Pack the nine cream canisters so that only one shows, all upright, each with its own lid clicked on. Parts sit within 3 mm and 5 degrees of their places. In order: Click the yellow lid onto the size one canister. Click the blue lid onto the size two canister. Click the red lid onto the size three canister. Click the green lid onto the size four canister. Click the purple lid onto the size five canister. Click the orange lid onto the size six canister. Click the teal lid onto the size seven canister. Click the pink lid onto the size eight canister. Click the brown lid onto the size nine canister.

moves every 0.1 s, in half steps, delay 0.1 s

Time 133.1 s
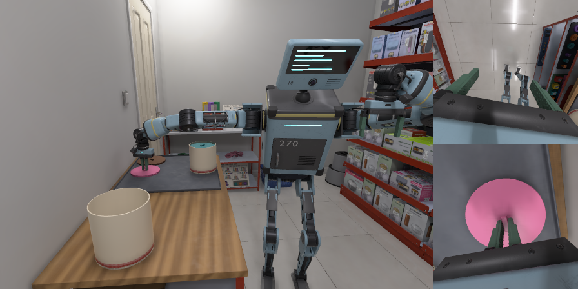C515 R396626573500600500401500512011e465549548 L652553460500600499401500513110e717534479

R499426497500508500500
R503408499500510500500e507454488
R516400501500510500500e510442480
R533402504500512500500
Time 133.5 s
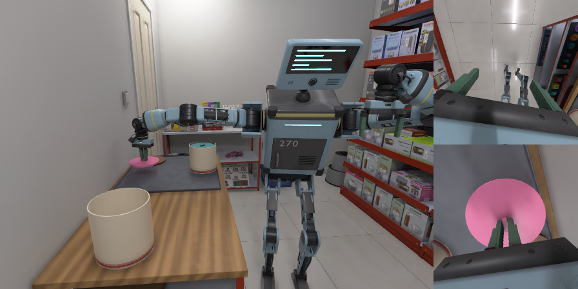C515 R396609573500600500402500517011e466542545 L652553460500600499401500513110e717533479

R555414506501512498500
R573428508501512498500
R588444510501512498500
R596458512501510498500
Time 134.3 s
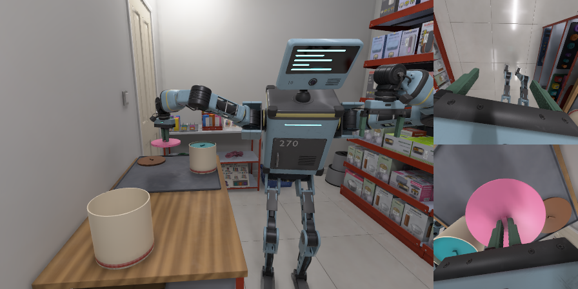C515 R431584577499600500406500535011e482520523 L652553460500600499401500513110e717533479

R603474512501510498500e544470466
R603474512501512498500e542474470
R603474512501512498500
R605478513499510497500
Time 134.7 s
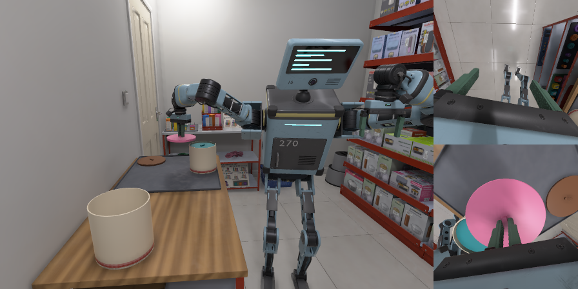C515 R453578580499600500410499543011e492513515 L652553460500600499401500513110e717533479

R605490513499510497500
R600506513501512498500
R581530510502512497500
R555548506502510497500e499508497
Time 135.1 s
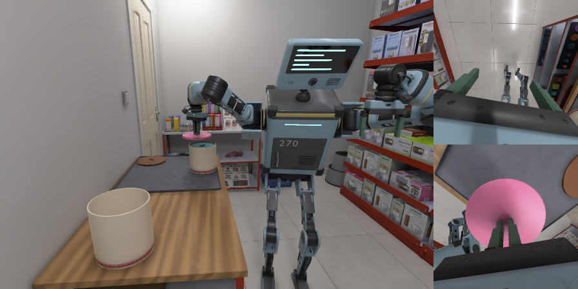C515 R475577583499600500414499550011e499511511 L652553460500600499401500513110e717533479

R527550505501508498500
R510538504500506500500
R503520502
hold
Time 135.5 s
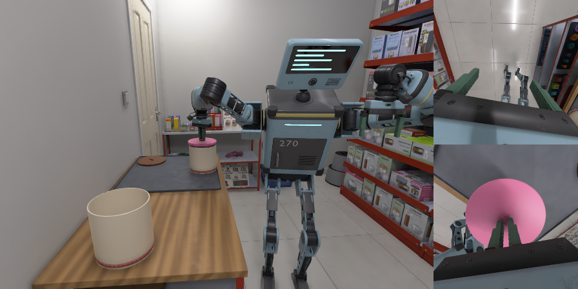C515 R480587583500600500417500555011e498512511 L652553460500600499401500513110e717533479

hold
hold
R500500500
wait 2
R500504500
R500506500
R500508500
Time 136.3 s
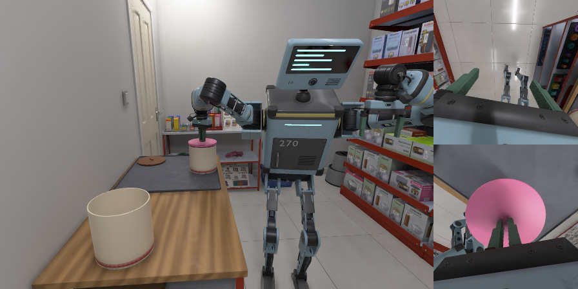C515 R480587583500600500416500555011e497513511 L652553460500600499401500513110e717533479

R498508499
R498508499
R500506500
R500504500
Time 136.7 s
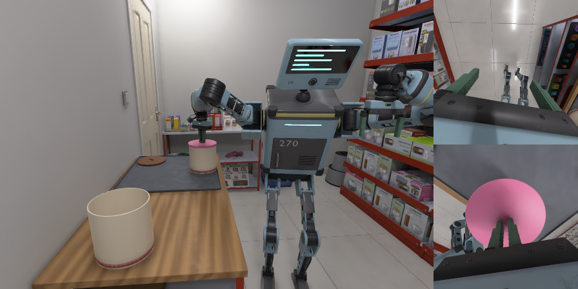C515 R480589583500600500417500555011e497513511 L652553460500600499401500513110e717533479

hold
hold
hold
R500508500
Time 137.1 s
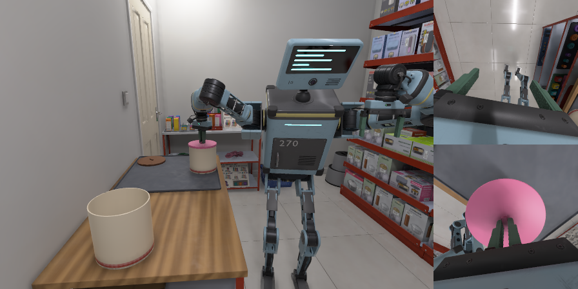C515 R480589583500600500416500555011e497513511 L652553460500600499401500513110e717533479

R500514500
R500516500
R500518500
R500518500
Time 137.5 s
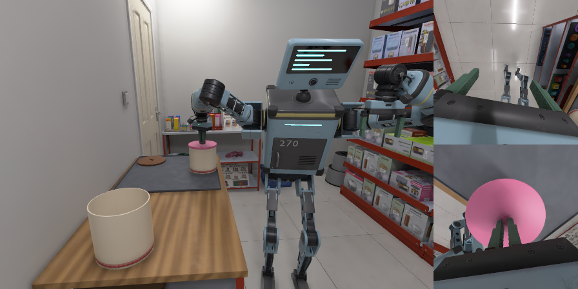C515 R480590583500600500416500555011e496514511 L652553460500600499401500513110e717533479

R500518500
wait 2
R501494498
R498470492
R492442467500494500500
R491426438500484500500
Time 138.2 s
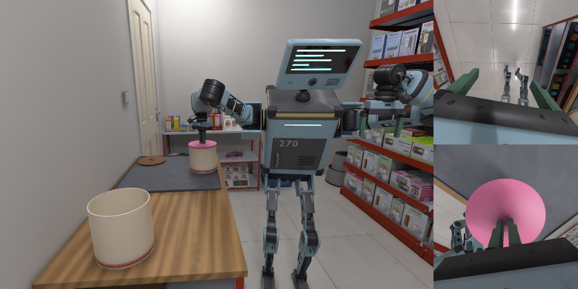C515 R480589583500600500417500555011e497513510 L651553460500600499401500513110e717534479

R490428414500482500500e589494444
R485440403500482500500e590504445
R482452400501482503500e587514450
R483458398499480502500e582514459
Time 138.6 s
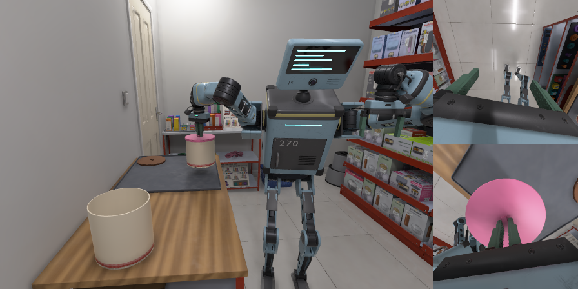C515 R477575566501600500411501545011e514513499 L652553460500600499401500513110e717534479

R484458396500480500500e573512470
R484458396500482500500e564512476
R484458396499482502500e558510482
R484458396499482502500e550506488
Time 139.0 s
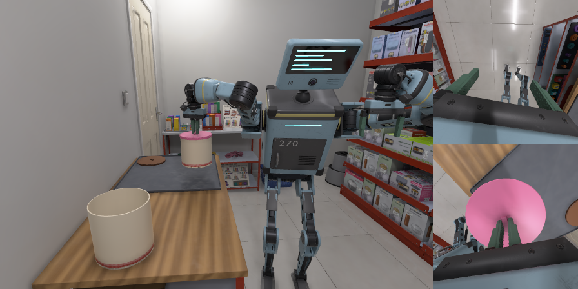C515 R474566544501600500405501532011e530517491 L652553460500600499401500513110e717533479

R483458398500480500500e537504493
R483458398500480500500e528500496
R482458397499482502500e523500498
R482456397499482502500e512498500
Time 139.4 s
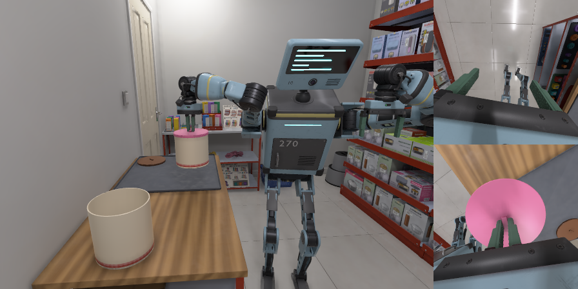C515 R471559524501600501402501519011e539518489 L652553460500600499401500513110e717534479

R483456398499482502500e509482508
R483456398499482502500e505468515
R484456396497480501500e492474514
R483458395497480501500e477482511
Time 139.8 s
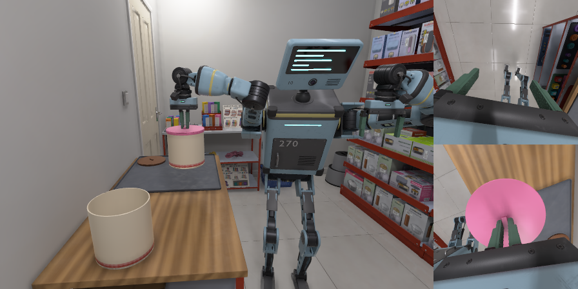C515 R467550499500600501400500504011e541515490 L651553460500600499401500513110e717533479

R482460397499482502500e470472519
R481460399499482502500e460476520
R482466407497482501500e450490516
R485476418497482501500e448500512
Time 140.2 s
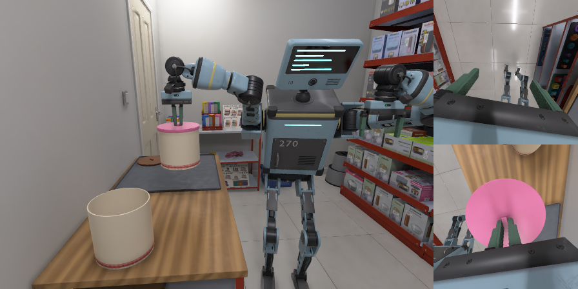C515 R463542476500600501400500490011e534511493 L652553460500600499401500513110e717533479

R489494442497486501500e461504506
R493504465497490501500e477506502
R497504486498494499500e489504503
Re493500503
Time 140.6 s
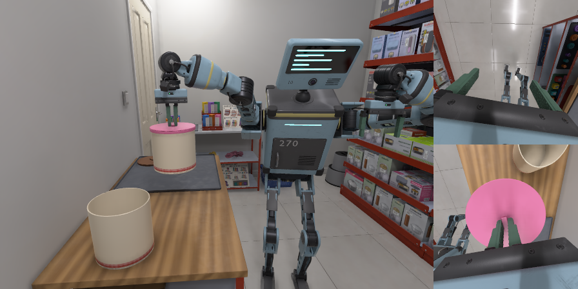C515 R461540463500600500402500480011e526512494 L651553460500600499401500513110e717533479

hold
hold
R500494500
hold
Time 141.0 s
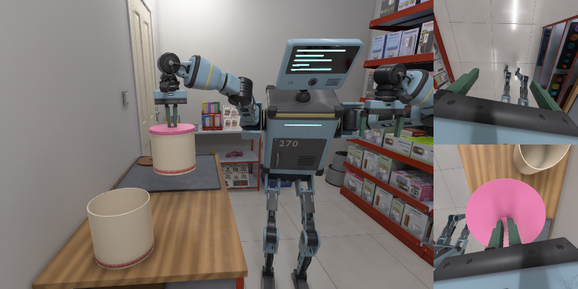C515 R461541462500600500402500478011e526513494 L652553460500600499401500513110e717534479

hold
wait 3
R502494504
hold
hold
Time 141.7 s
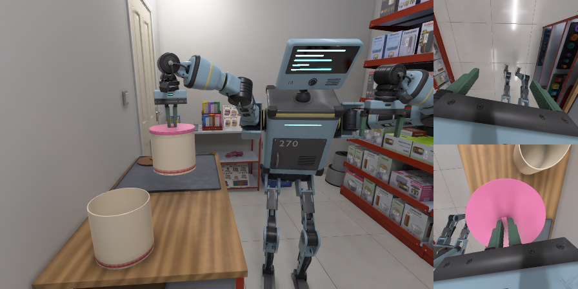C515 R461541463500600500402500478011e526513494 L651553460500600499401500513110e717534479

hold
B503499500
B511496500
B523493500
B536489500
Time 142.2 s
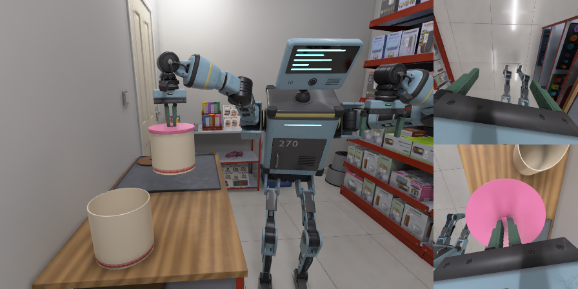C515 R460540461500600500402500479011e525513493 L651552458500600499401500513110e716534477

B547486500
B554484500
B559483500
B560482500
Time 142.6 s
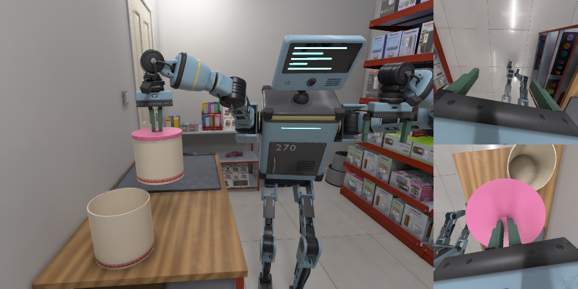C515 R450541440500600500402500478011e517513475 L641553438500600499401500513110e708534459

B559482500
B555483500
B549485500
B541488500
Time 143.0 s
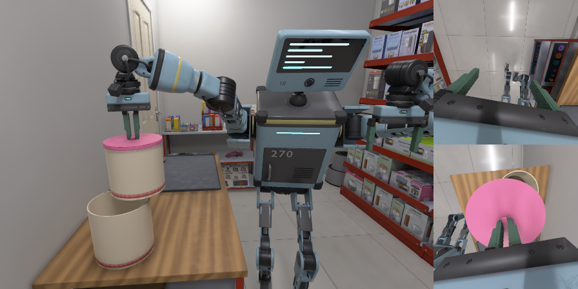C515 R439541416500600500402500478011e505513451 L629553413500600500401500513110e696534435

B530491500
B518495500
hold
hold
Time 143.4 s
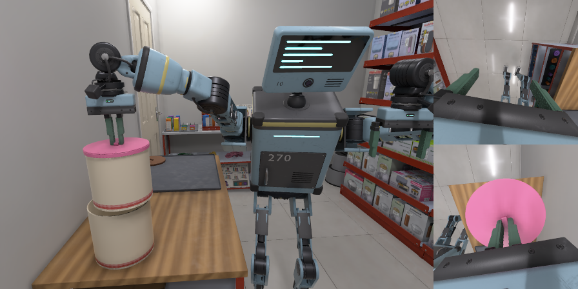C515 R433542404501600500402501478011e499513437 L624553402500600500401500513110e690534422

hold
hold
hold
hold
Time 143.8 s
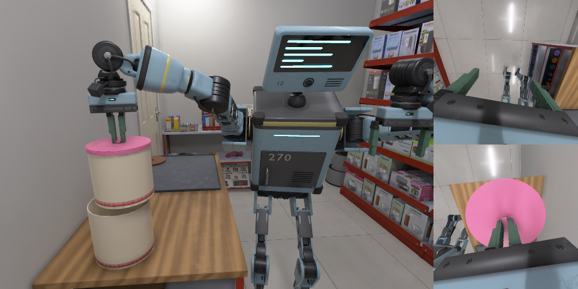C515 R434541406500600500402500479011e499513438 L625553404500600499401500513110e690534422

hold
hold
hold
hold
R502508501
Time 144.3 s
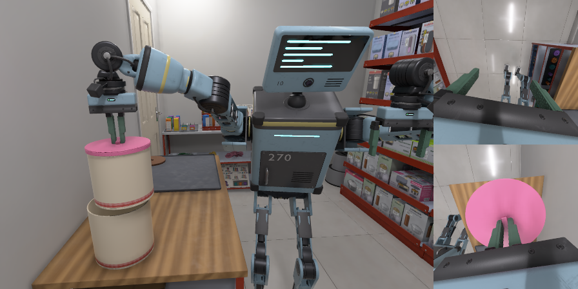C515 R434541406500600500402500479011e499513437 L625553403500600499401500513110e690534422

R502518504
R503514502
R503500502
hold
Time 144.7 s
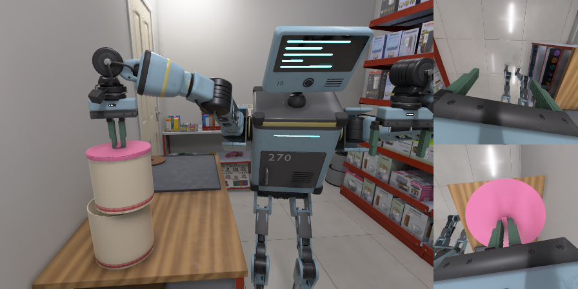C515 R434545406500600500402500478011e501514436 L625553403500600499401500513110e690534422

hold
hold
hold
hold
R483496513
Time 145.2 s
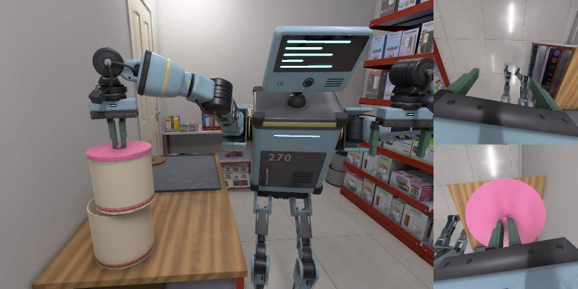C515 R434545406500600500402500479011e501514436 L625553403500600499401500513110e690534422

R466500524
R464502525
R476502516
R490500508
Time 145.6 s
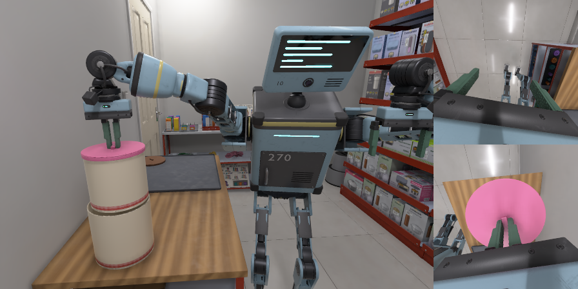C515 R428546410501600500402501479011e497514437 L625553403500600499401500513110e690534422

R499502502
R502524501
R502548501
R502568501502500501500
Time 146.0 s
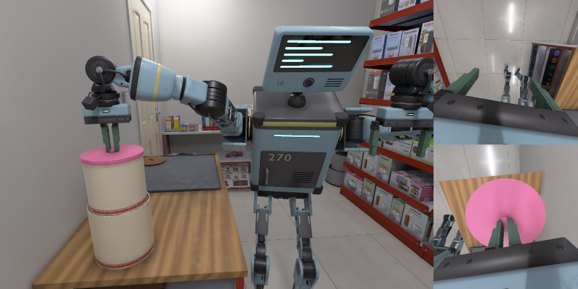C515 R427551410500600500402500479011e497516437 L625553403500600499401500513110e690533422

R502574501
R503578502
R503578502
R501572503e507528488
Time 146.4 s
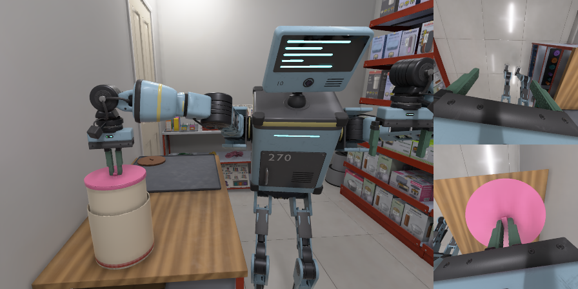C515 R427568410500600500402499479011e501524432 L625553403500600499401500513110e690534422

R502562501
R502544501
R502528501
R501510503
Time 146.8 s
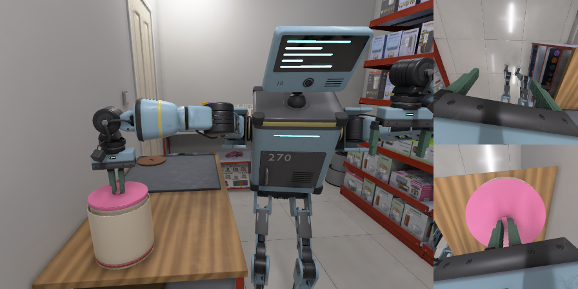C515 R427582410500600500402500479011e503530429 L625553403500600499401500513110e690533422

hold
hold
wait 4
R500496500
R501500498
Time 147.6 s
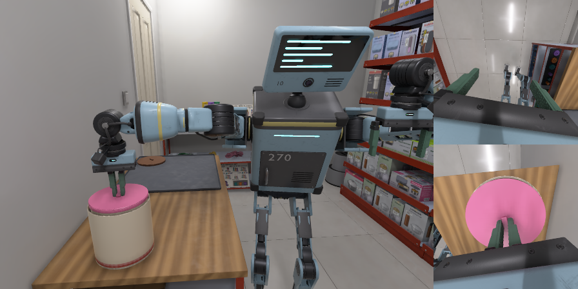C515 R427583410500600500402500479011e503531429 L625553403500600499401500513110e690534422

R503512499
R502524501
R502526501
R499520502
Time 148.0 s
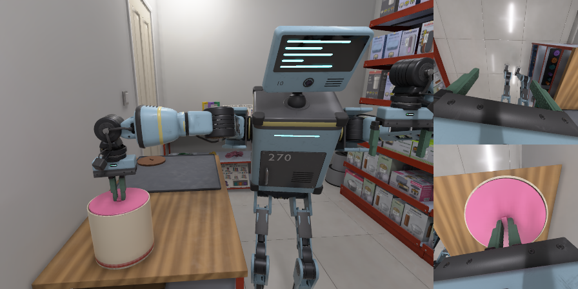C515 R428587410500600500402500479011e503533428 L625553403500600499401500513110e690534422

R502508501
R502498501
hold
hold
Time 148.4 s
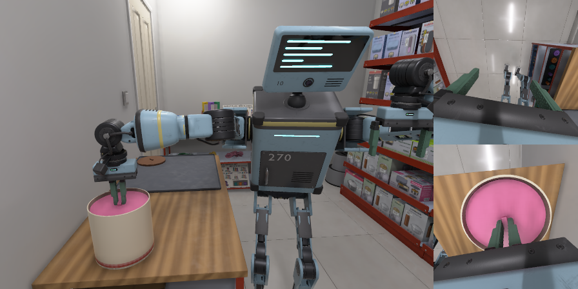C515 R428590410500600500402500479011e503535428 L625553403500600499401500513110e690533422

hold
R500500500500500500516
hold
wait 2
R500500500
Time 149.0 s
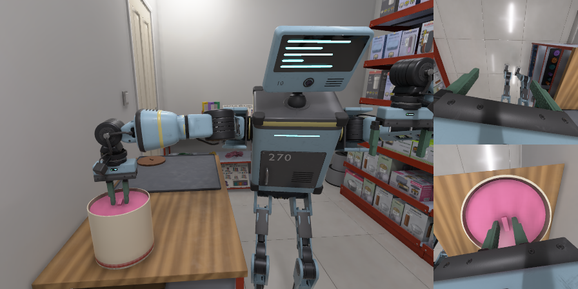C515 R428590410500600500402500479027e503535428 L625553403500600499401500513110e690533422

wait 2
R500478500
R500456504
R496446526500498500500
R491454549500494500500
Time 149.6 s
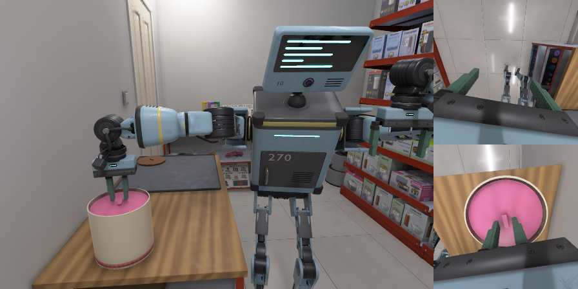C515 R428586410500600500402500479027e503532428 L625553403500600499401500513110e690534422

R485472578500492500500
R482494597500492500500e492476509
R480508605501492498500e484480511
R480514605501492498500
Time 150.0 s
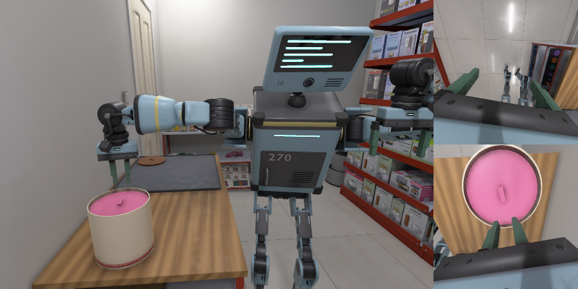C515 R425579426499600500404499474027e502527430 L625553403500600499401500513110e690533422

R480516605500494500500
R480516605502494501500
R480516605503492499500
R480516605501492498500
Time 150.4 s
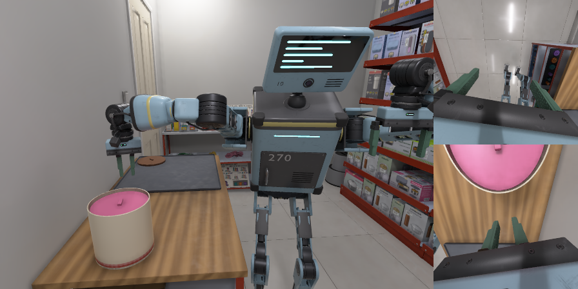C515 R420582449500600500405500469027e496524433 L625553403500600499401500513110e690534422

R481518606500492500500e448486527
R481518606502492501500e449486529
R481516603502494501500
R481516603500494500500
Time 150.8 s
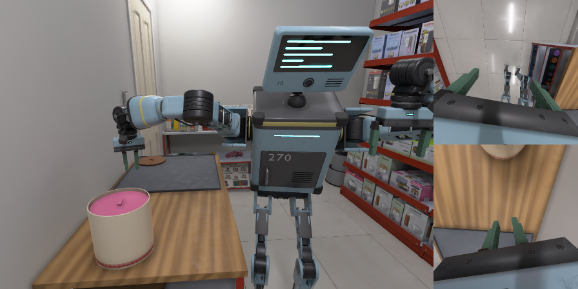C515 R416586472500600500407500463027e485522438 L625553403500600499401500513110e690534422

R480516605500492500500
R480518605500492500500
R480516605502494501500
R480516605502494501500
